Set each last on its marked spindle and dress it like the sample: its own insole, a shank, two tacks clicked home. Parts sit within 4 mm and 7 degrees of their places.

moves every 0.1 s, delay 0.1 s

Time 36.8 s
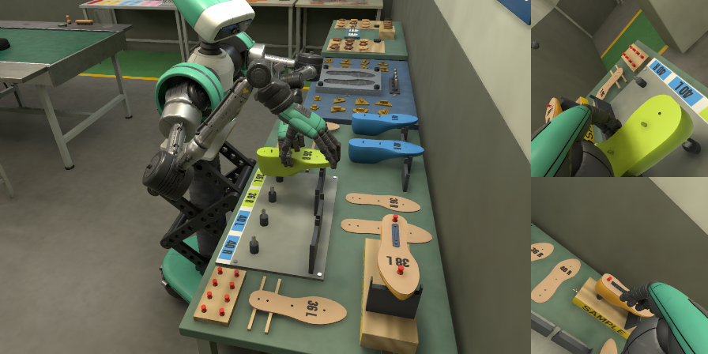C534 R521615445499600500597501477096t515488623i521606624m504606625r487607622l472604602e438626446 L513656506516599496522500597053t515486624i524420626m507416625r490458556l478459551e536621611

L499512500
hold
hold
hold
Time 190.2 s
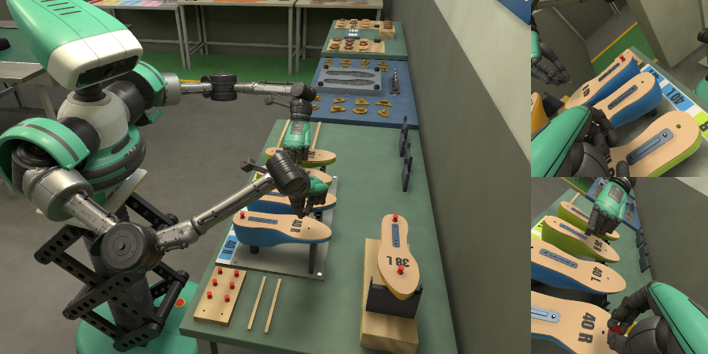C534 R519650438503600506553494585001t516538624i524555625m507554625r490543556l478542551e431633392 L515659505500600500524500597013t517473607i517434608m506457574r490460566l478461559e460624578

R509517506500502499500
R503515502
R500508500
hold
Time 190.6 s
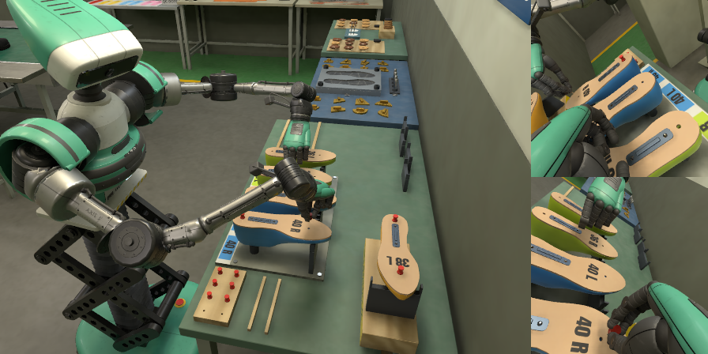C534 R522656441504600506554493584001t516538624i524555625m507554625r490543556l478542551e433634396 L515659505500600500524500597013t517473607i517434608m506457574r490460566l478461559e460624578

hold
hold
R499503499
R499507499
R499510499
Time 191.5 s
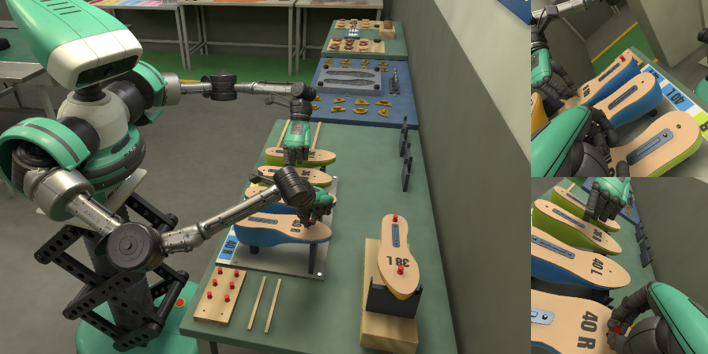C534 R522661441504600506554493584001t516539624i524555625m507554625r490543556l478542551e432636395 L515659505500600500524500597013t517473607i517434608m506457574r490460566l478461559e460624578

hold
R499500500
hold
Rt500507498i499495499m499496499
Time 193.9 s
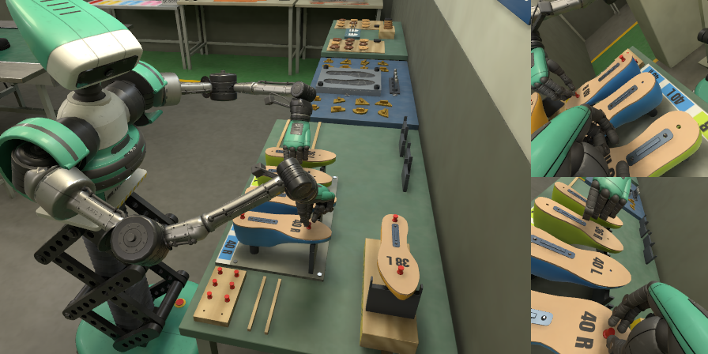C534 R522659441500600500555500584007t516535624i524558625m506558625r490540566l479539560e434633397 L515659505500600500524500597013t517473607i517434608m506457574r490460566l478461559e460624578

Ri500496500m500496500
Rt500503500i499496500m500495500
Rt500503500i499496500
R500500500t500503500
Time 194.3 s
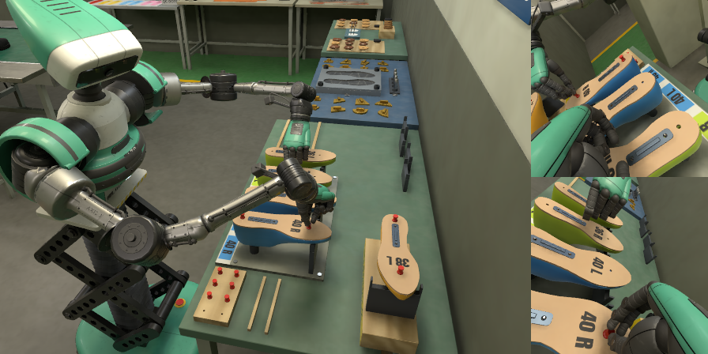C534 R522659441500600500555500584000t515538624i524553625m506553625r490540566l479539560e434633397 L515659505500600500524500597013t517473607i517434608m506457574r490460566l478461559e460624578

R500505500t500503500i500498500
R499512500i501500500
R499516499t501504499i500498499m500497499r500500499
R499522498499500501500r500500497l500500498
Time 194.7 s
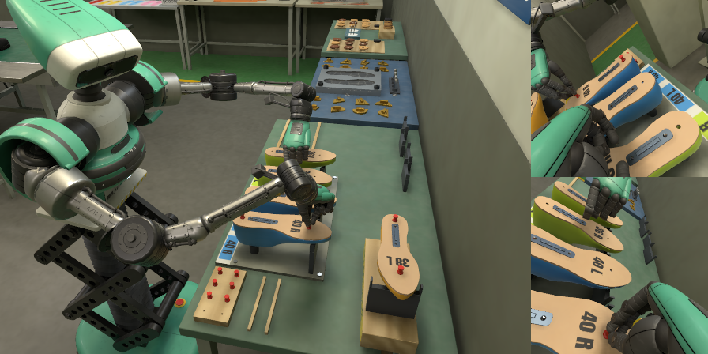C534 R522660441501600501555498584000t515540624i524550625m506551625r490540566l479539560e434634397 L514659505500600500524500597013t517473607i517434608m506457574r490460566l478461559e459624578

R498527497
R498532496t501508497i499498500m499497499r500500497l501500497
R498533495t502512495i499497499m499497498r500500497
R498533495t502512496r500500497l501501498
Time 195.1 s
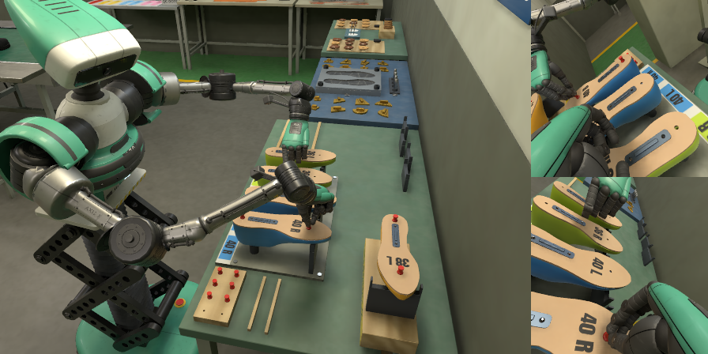C534 R522660442504600502554496584000t514539624i523546624m506547624r490540563l479539557e434634397 L514659505500600500524500597013t517473607i517434608m506457574r490460566l478461559e459624578

R504503498500500501500r500500497l501501498 L504502498
Rr500500497l500500498
Rl500500498
Rm500496499r500501498l500500498
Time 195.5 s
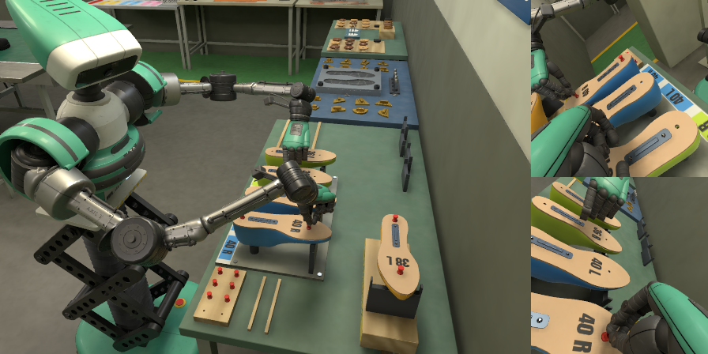C534 R524660441503600503555496584000t515541624i523548624m505549624r490540559l479540554e434634397 L515660504500600500524500597013t517473607i517434608m506457574r490460566l478461559e460624578

Rr500501498l500501498
R500501500i499496499m500496498
R500493500500500500500t501504498i499500500m500500499r500500501l500500501
R498485499t501496500i501507501m501508500l501498503
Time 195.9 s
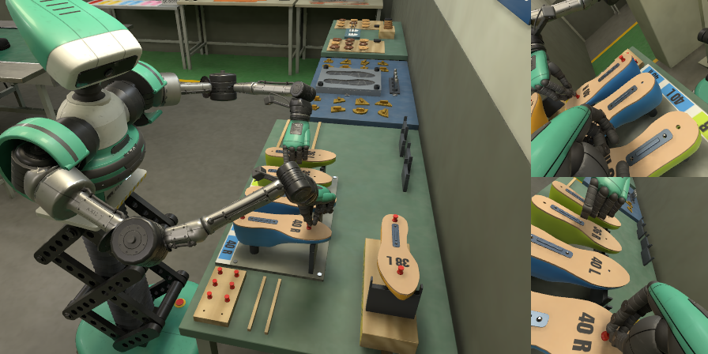C534 R523660441503600502555497584000t515542624i524549625m506549625r490541557l479541552e434634397 L514659505500600500524500597013t517473607i517434608m506457574r490460566l478461559e460624578

R492479497500499500500t500490501i501514502m501513501r500500505l500499506
R484481493500497500500t500490501i501513501r500499505l500499503
R474492487501496500500i500507500l500500502
R465505482501495500500i499502499l500500502
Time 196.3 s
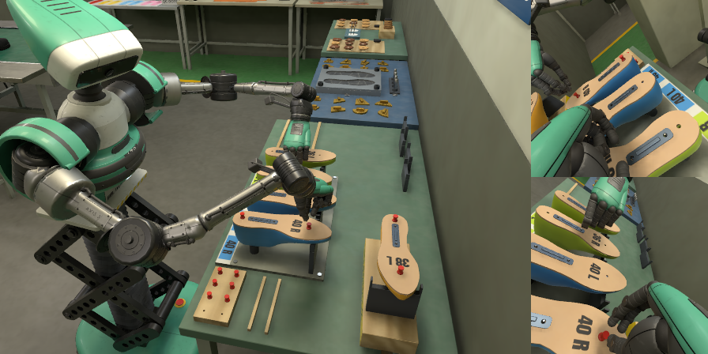C534 R520653440503600502553497585011t515534624i524561626m507560625r491540562l478539557e433633395 L515659505500600500524500597013t517473607i517434608m506457574r490460566l478461559e460624578

R458513480501493500500r500500502
R455516478500493500500e463514470
R454517478501493500500l501500501
R454517478501492501500r499501501
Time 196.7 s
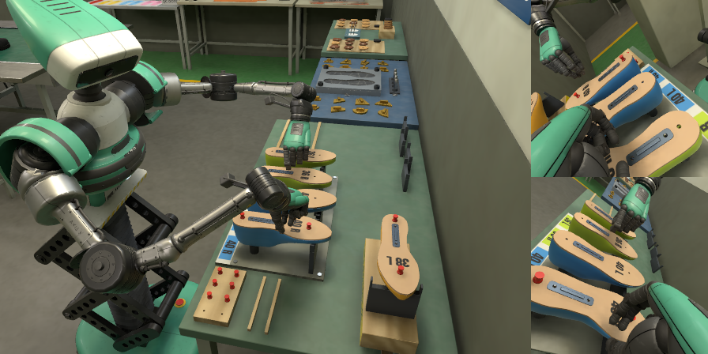C534 R504657432504600503546495589016t515531624i524562625m507562626r491540565l478539559e420639383 L515659505500600500524500597013t517473607i517434608m506457574r490460566l478461559e460624578

R454517478501492501500
R455516478501493501500
R454517478501493501500r500500501
R454517478500493501500
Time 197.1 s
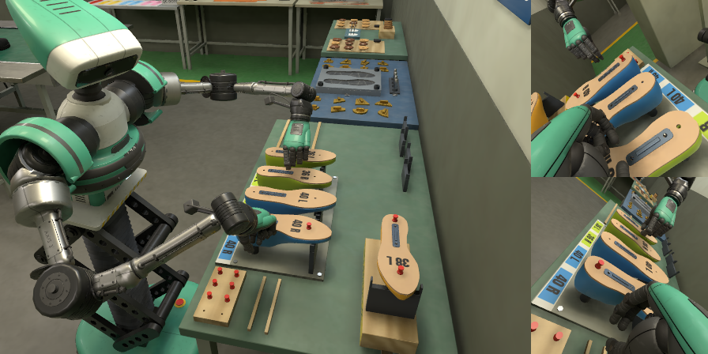C534 R483665422503600505535494593016t515531624i523563625m507562626r490540565l479539559e398642370 L515659505500600500524500597013t517473607i517434608m506457574r490460566l478461559e459624578

R456517479500493500500
R459519480501493500500
R466525483501494501500
R475530488500496501500e474489493
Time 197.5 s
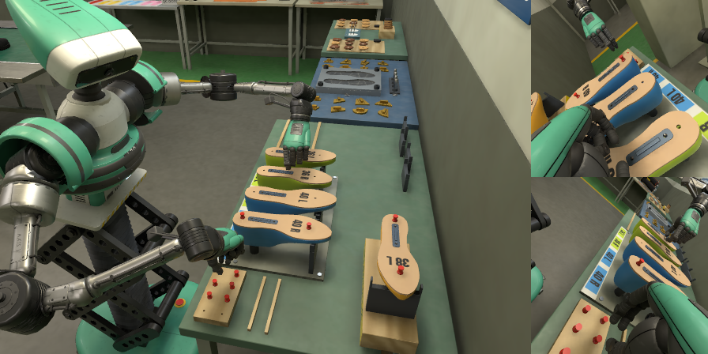C534 R465672413503600506526493596016t515531624i523563625m507562626r490540566l479539559e380638364 L515659505500600500524500597013t517473607i517434608m506457574r490460566l478461559e459624578

R486528493500497501500
R494522497
R498512499
hold
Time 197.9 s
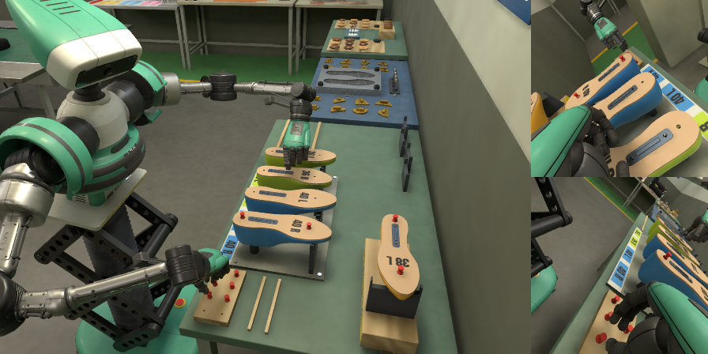C534 R460683410502600507522493597016t515531624i523563625m507562626r490540566l479539559e376638363 L515659505500600500524500597013t517473607i517434608m506457574r490460566l478461559e459624578

hold
hold
R500506500
R500513501
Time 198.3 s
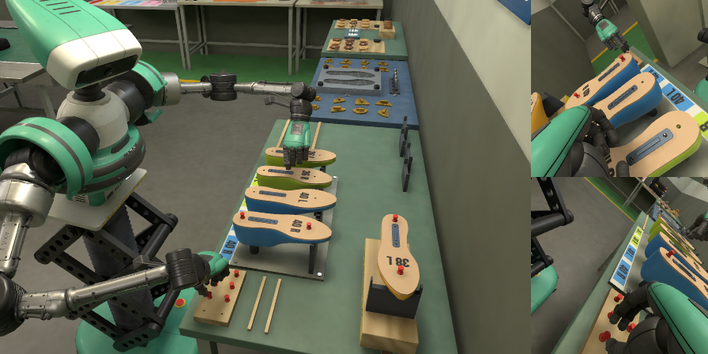C534 R459683410502600506522493597016t515531624i523563625m507562626r490540566l479539559e376637363 L515659505500600500524500597013t517473607i517434608m506457574r490460566l478461559e459624578

R500516501
R500514500
R500508499
hold
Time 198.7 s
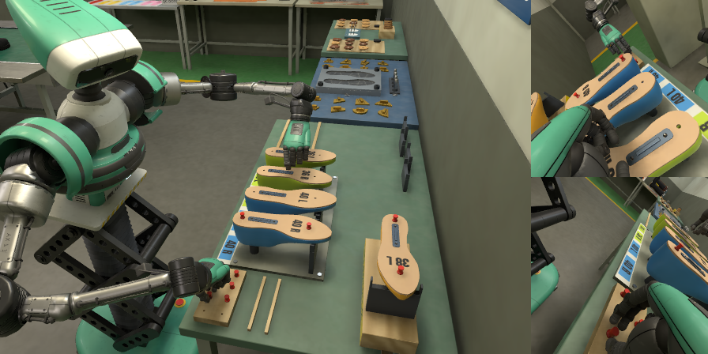C534 R459690410502600506522493597016t515531624i523563625m507562626r490540566l479539559e376640364 L515659505500600500524500597013t517473607i517434608m506457574r490460566l478461559e459624578

hold
Rt500503500i500497500m500496500
Rt500505500i500495500m500494500
Rt500505500i500495500m500494500
Rt500505500i500495500m500494500
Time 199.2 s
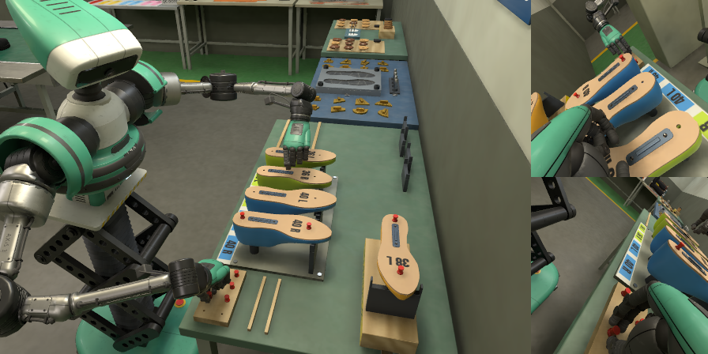C534 R460690410502600506522493597009t515534624i524559626m507558626r490540566l479539559e376640364 L515659505500600500524500597013t517473607i517434608m506457574r490460566l478461559e459624578

Rt500505500i500495500m500494500
Rt500501500i500499500m499498499
Rt501505498i499498499m499497498r500500499
Rt501510496i499496498m499496497r500500497l500500498
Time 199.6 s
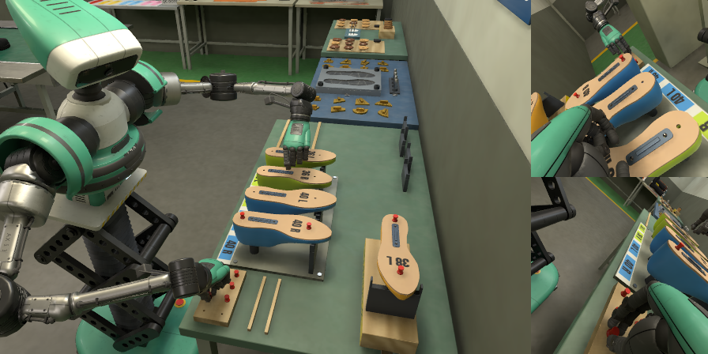C534 R460689410502600506522493597005t515535625i524557626m506555626r490540566l479539559e376640364 L515659505500600500524500597013t517473607i517434608m506457574r490460566l478461559e459624578

R500499500t501513495i499494497m500495497
R500490501t501511496r500500497l501500497
R500477501t500507498i499495499m500496499r500500497
R501463504500501500500i499495499l501501498
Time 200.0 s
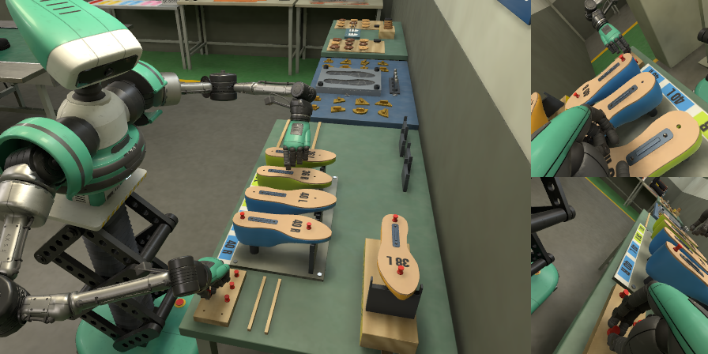C534 R460685410502600506522493597003t515537624i524557625m506554625r490540562l479539556e376638364 L515659505500600500524500597013t517473607i517434608m506457574r490460566l478461559e459624578

R503454509500502500500r500500497l500500498
R506453517500502500500t500508498l500500498
R508458525500503500500r500501497l500500498
R512465533500504500500
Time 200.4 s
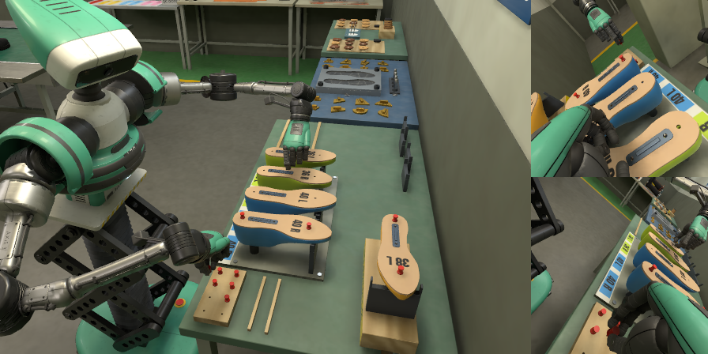C534 R462667417502600506525494596003t515537624i524556626m506554626r490540559l479540554e381637363 L515659505500600500524500597013t517473607i517434608m506457574r490460566l478461559e459624578

R515471539501506500500r500501498l500501498
R517476545501507500500
R518479549500507500500
R519480551500507500500t500509497r500501499l500501499
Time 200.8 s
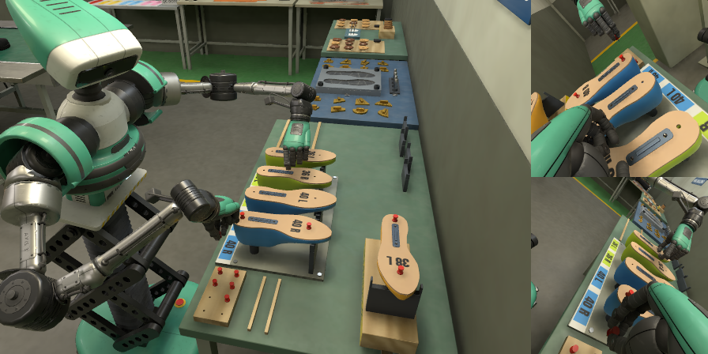C534 R469656435502600506534494594003t515537624i524556626m506554626r490541557l478541552e396641369 L515659505500600500524500597013t517473607i517434608m506457574r490460566l478461559e459624578

R519480552501507500500t500510497i499495498m500496498
R519480551501507500500t500511496i498494497m500495497
R519481551500507499500t501512496r499501499
R518481550500508499500
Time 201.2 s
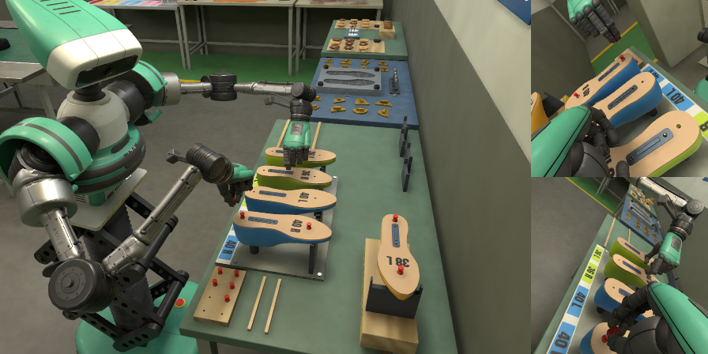C534 R477648456503600505543494590003t515537624i523556625m507554625r490542557l478541551e415641380 L515659505500600500524500597013t517473607i517434608m506457574r490460566l478461559e459624578

R517483549501507499500i499494498r499501499
R516491544501506500500
R515502538501506500500
R512516528500505499500
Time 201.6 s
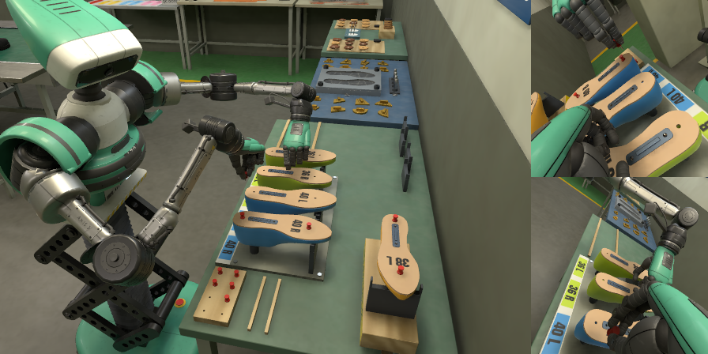C534 R483644474503600505551494586003t515537624i524556625m507554625r489543556l478542551e426639390 L515659505500600500524500597013t517473607i517434608m506457574r490460566l478461559e459624578

R508527520500503499500
R504530511
R502525504501501500500
R500514500
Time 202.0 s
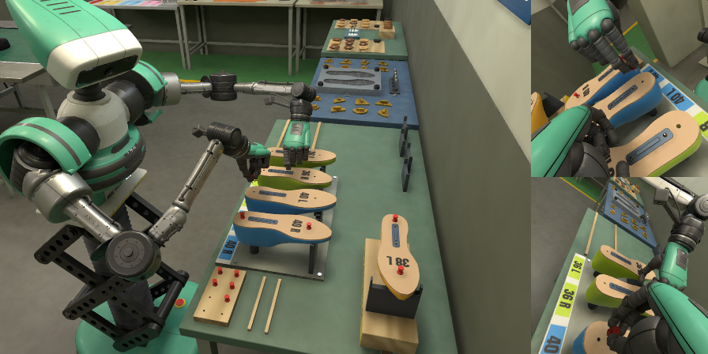C534 R485654481504600505554494584003t515537624i524556625m507554625r489543556l478542551e429642396 L515659505500600500524500597013t517473607i517434608m506457574r490460566l478461559e459624578

R500505499
hold
hold
R501503500
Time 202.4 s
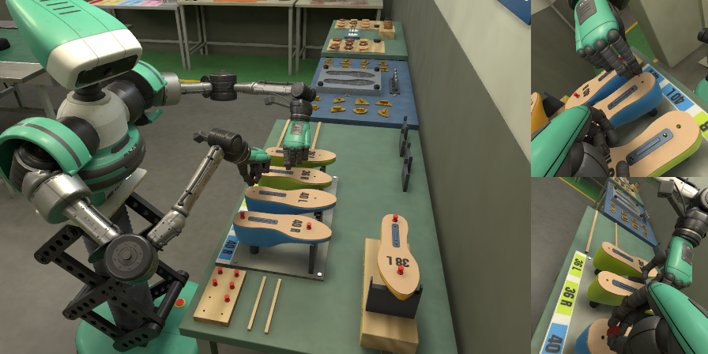C534 R486656481504600506554493584003t515537624i524556625m507554625r489543556l478542551e427644395 L515659505500600500524500597013t517473607i517434608m506457574r490460566l478461559e459624578

R502507500
R502510501
R501510500
R500509500
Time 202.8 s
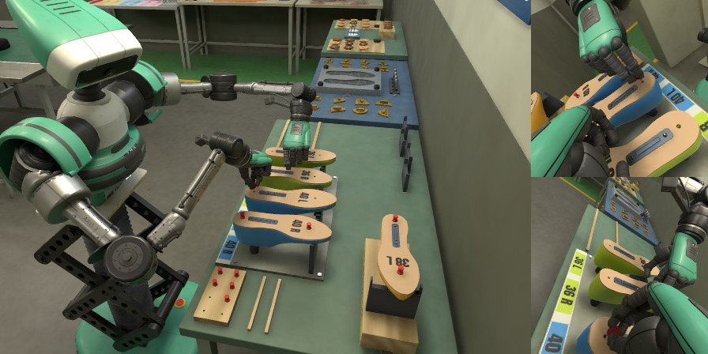C534 R486660481504600506554493584003t515537624i524556625m507554625r489543556l478542551e427646395 L515659505500600500524500597013t517473607i517434608m506457574r490460566l478461559e459624578

R500509500
hold
R500502500
hold
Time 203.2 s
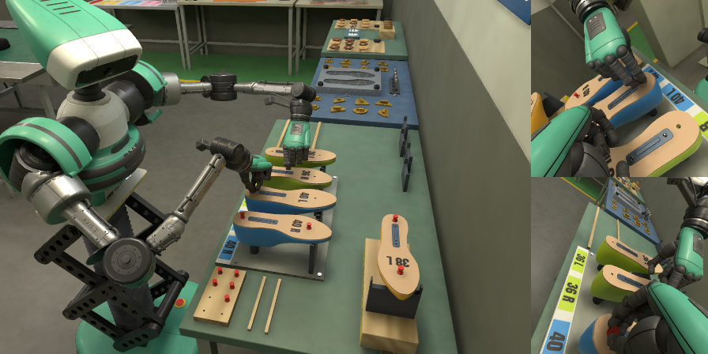C534 R486662481504600506554493584003t515537624i524556625m507554625r489543556l478542551e426647395 L515659505500600500524500597013t517473607i517434608m506457574r490460566l478461559e459624578

hold
Rt500506498i499497499m500498499
Rt501500500i500499500m500499500
Rt500499500i500501500m500501500
Rt500499500i500502500m500502500
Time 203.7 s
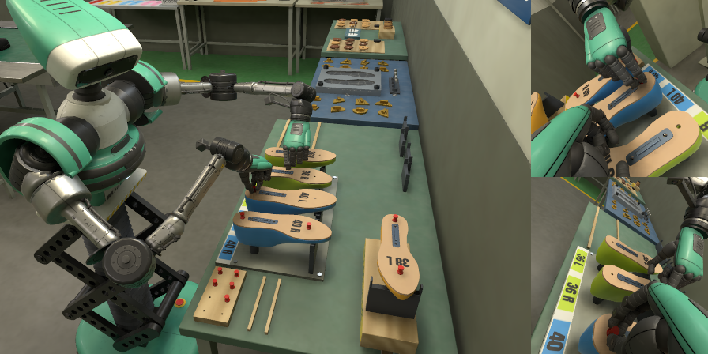C534 R486662481504600506554493584005t516536624i524557626m507554626r489543556l478542551e426647395 L515659505500600500524500597013t517473607i517434608m506457574r490460566l478461559e459624578

Rt499498500i500502500m500503500
Rt500497500i500503500m500503500
Ri500503500m500503500
Rt500499500i500501500m500504500r500500503l500499502
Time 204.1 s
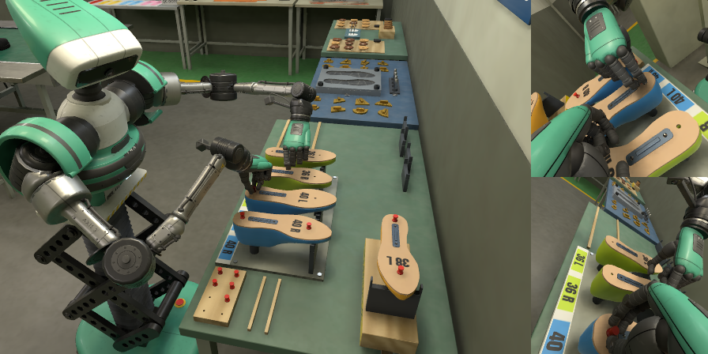C534 R486662481504600506554493584011t516533625i524560625m507558626r489543556l478542551e426647395 L515659505500600500524500597013t517473607i517434608m506457574r490460566l478461559e459624578

Rr500499504l501497503
Rr500498507l501498505
R499497500m499501500l501499503
R499493500r500500504
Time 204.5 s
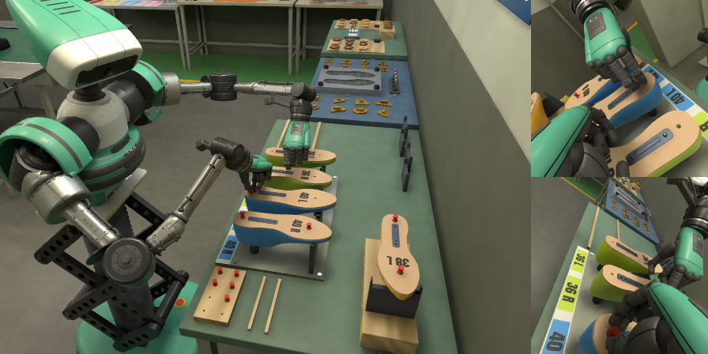C534 R486662481504600506554493584013t515533625i524560625m507561626r490541562l479539556e426647395 L515659505500600500524500597013t517473607i517434608m506457574r490460566l478461559e459624578

R499491500498500501500r500500502l500500502
R499491500495500503500r500500502
R499494500494500504500
Rr500500502l501500502
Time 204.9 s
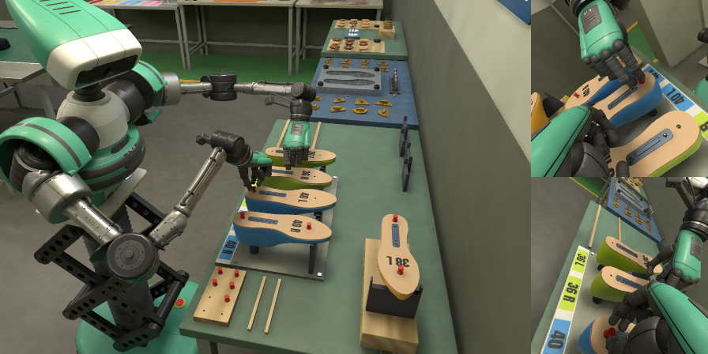C534 R486659481501600501554498584013t515533625i524560625m506561626r490541565l478539558e428644396 L515659505500600500524500597013t517473607i517434608m506457574r490460566l478461559e459624578

hold
hold
Rt500506500i500495500m500494500
hold
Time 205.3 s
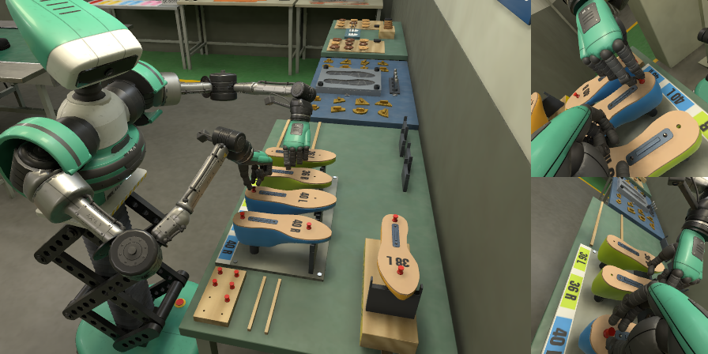C534 R486659481500600500554500584011t515534625i524559626m506560626r490541566l479539559e429643397 L515659505500600500524500597013t517473607i517434608m506457574r490460566l478461559e459624578

Ri500494500m500494500
Rt500505500i500494500m500494500
R500503500t499505500i500495500
R500508499t500504499i499497499m500497499
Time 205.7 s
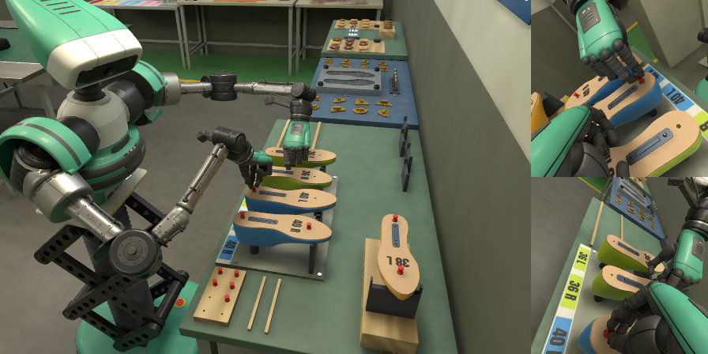C534 R486659481500600500554500584000t515541625i524552626m506552626r490541566l479539559e429643397 L515659505500600500524500597013t517473607i517434608m506457574r490460566l478461559e459624578

R500513499t500508497i498495498m500496498r500500498l500500499e496503496
R499517499r500500497l501500497
R499521498t501510497i499495499m500497500
R499526498t501512496i499494498m500497500r500500497l501500497
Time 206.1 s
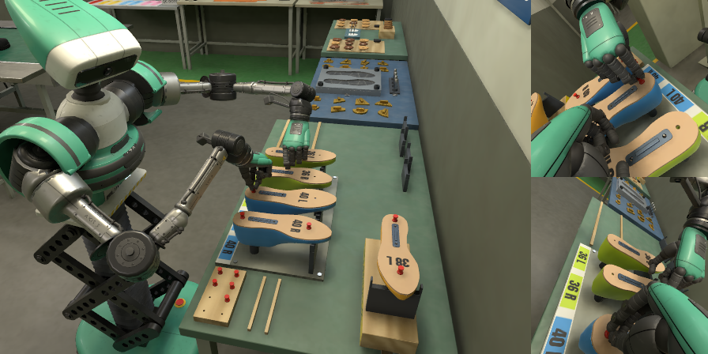C534 R486661481502600501554499584000t515542624i523550625m506548623r490541564l479539557e429643396 L514659505500600500524500597013t517473607i517434608m506457574r490460566l478461559e459624578

R500527497r500500497
R503501500500500500500l500500498
R504502500r500500497l500500498
Rl500501498
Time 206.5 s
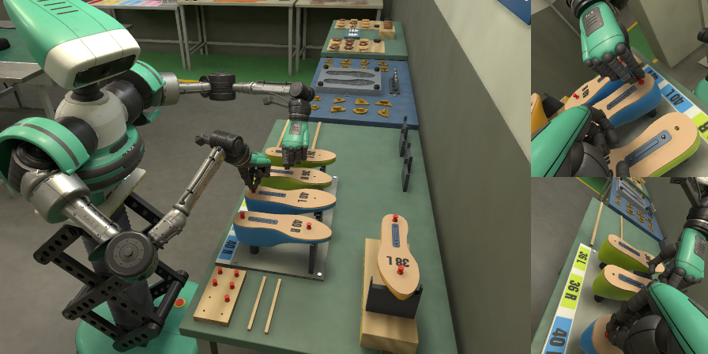C534 R486660481503600501554498584000t515543624i524550625m506549624r490540561l479539555e428644396 L514659505500600500524500597013t517473607i517434608m506457574r490460566l478461559e459624578

Rr500501497l500501498
Rr500501497l500501498
Ri498495498
R501503500r500501498l500501499
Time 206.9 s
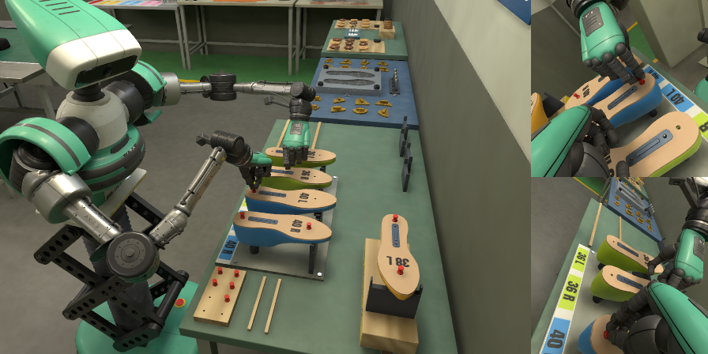C534 R486660481503600501554497584000t516543624i524550625m506548624r490541557l478540552e428644396 L514659505500600500524500597013t517473607i517434608m506457574r490460566l478461559e459624578

R500502499
R500501499t500510496i499496498m499498499r500501499
Ri498495498l500501500
R500495500t500508497i499497498m500499499r500500501l500500501
R500485499t500499499i500503500m501505500r500500503l501499503
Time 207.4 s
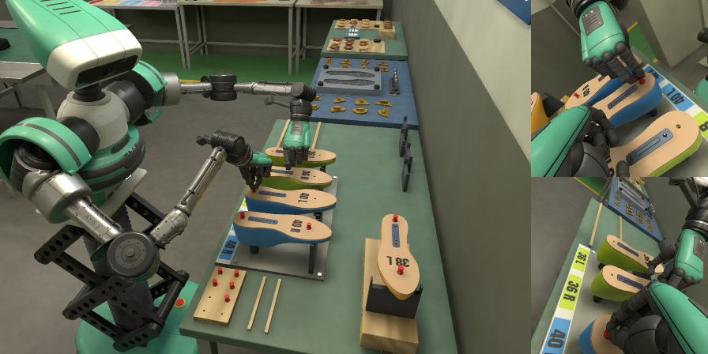C534 R486660481502600501554498584000t515543624i524551625m505549624r490542557l478541551e429644396 L515659505500600500524500597013t517473607i517434608m506457574r490460566l478461559e459624578

R499474496t500491501i501510501m501511501r500497505l501497505
R497468490t500488501i501511501m500512501r500498507l500499504
R494474479i500508500m500509501r500500504l500499503
R492486467501500500500r500500504
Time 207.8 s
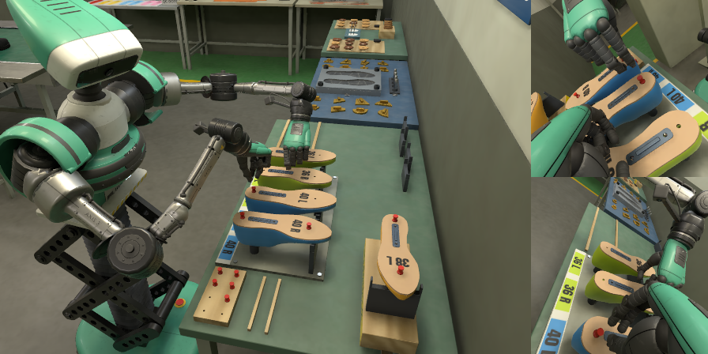C534 R485649477503600501554498584013t515533625i525561626m506561625r490540563l478539556e430639394 L515659505500600500524500597013t517473607i517434608m506457574r490460566l478461559e459624578

R491498457l501500502
R489507450r500500502
R488511448501500500500l500500502
R488512447
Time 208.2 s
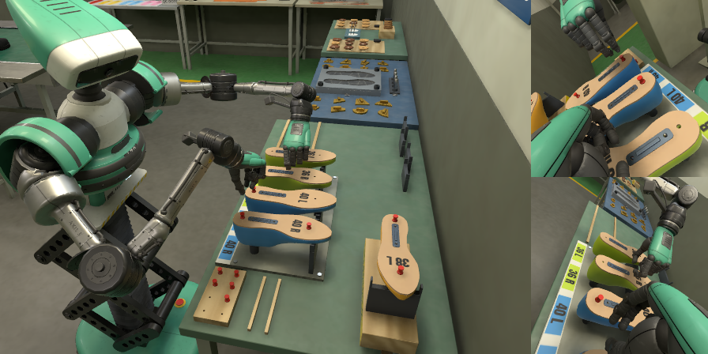C534 R481650457503600503554496584016t516531625i524562625m506562625r490540566l479539558e417641381 L515659505500600500524500597013t517473607i517434608m506457574r490460566l478461559e459624578

R488511447l500500501
R488511447e458494473
R488512448501500500500e457491476
R488512448
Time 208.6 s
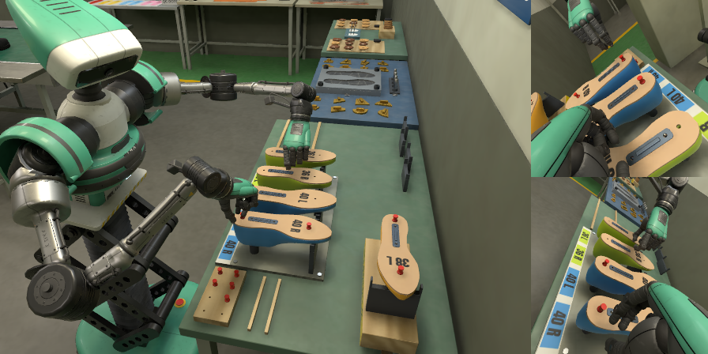C534 R476655435504600504554495584016t516531625i524562625m506562625r490541566l479539559e399639369 L515659505500600500524500597013t517473607i517434608m506457574r490460566l478461559e459623578

R488514449
R489516452501500500500
R491522459
R493528466
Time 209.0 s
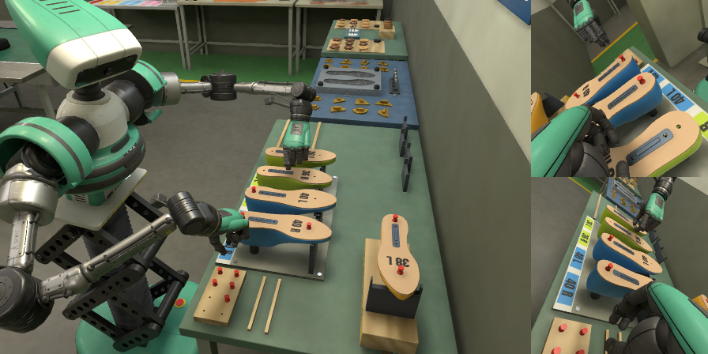C534 R472662415504600506554493584016t516531625i524562625m506562625r490541566l479539559e383635363 L515659505500600500524500597013t517473607i517434608m506457574r490460566l478461559e459623578

R494535476
R496541485
R498539492
R500530497
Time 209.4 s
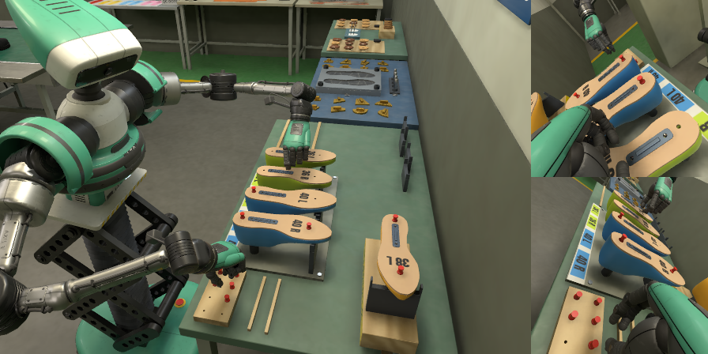C534 R470678408503600506554493584016t516531625i524562625m506562625r490541566l479539559e377636363 L515659505500600500524500597013t517473607i517434608m506457574r490460566l478461559e459623578

R500518500
hold
hold
hold
